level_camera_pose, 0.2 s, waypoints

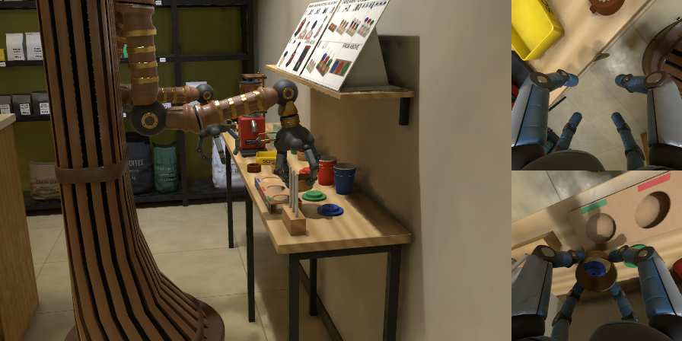R 136 475 1564, 18 98 0, 80 -14 58, 69, tips 0 -44 178, 44 0 178, 0 44 178, -44 -1 178. L -157 533 2136, 21 96 18, 18 14 -97, 98, tips 0 59 179, 59 0 179, 0 -59 179, -59 0 179. Base. Camera 578, 0 27 96, 100 2 0
R534619641518598500580486558069t500500500i500500500m500500500r500500500 L461633784521596518518514403098t500500500i500500500m500500500r500500500 B500500500

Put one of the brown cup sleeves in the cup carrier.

R525620644506600500579496562053t500510497i486499496m500486496r515501495 Lt500500501i500500501m500500501r500500501
